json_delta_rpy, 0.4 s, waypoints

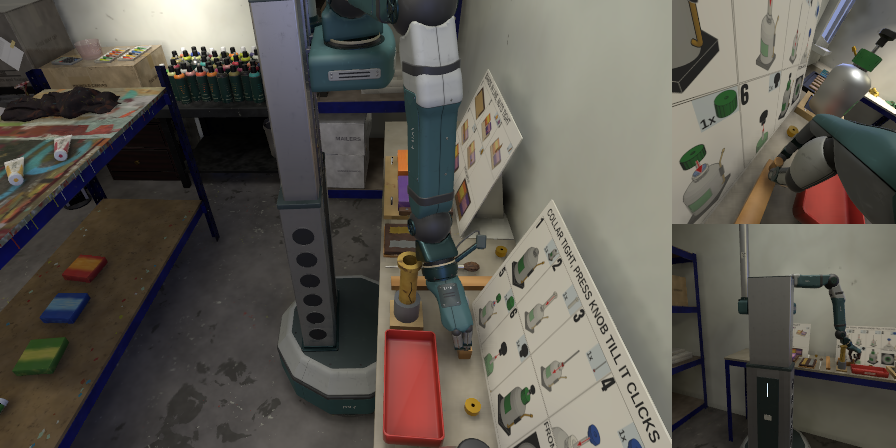R 249 -525 48, 25 0 -97, -3 -100 0, 2, tips 15 35 124, 16 58 126, 6 44 70. Base. Camera 56 -996 735, -5 77 -64, 100 2 -6

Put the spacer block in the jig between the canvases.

{"arm": {"position": {"x": 0.0, "y": -0.1, "z": 1.9}, "grip": 0.00, "thumb": {"thumb_x": 0.3, "thumb_y": 8.0, "thumb_z": -2.1}, "index": {"index_x": 1.0, "index_y": -6.5, "index_z": -2.7}, "middle": {"middle_x": 0.1, "middle_y": 0.1, "middle_z": -5.1}}}
